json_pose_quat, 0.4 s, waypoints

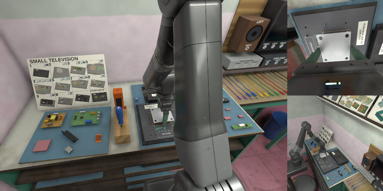R 466 -23 75, 0 0 -100, 100 -3 0, 99. Base. Camera -10 163 637, 74 -14 -66, -18 -98 0
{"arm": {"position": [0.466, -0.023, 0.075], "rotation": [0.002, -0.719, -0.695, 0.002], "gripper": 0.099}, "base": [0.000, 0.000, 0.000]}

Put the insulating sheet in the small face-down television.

{"arm": {"position": [0.466, -0.023, 0.071], "rotation": [0.001, -0.719, -0.695, 0.001], "gripper": 0.089}}
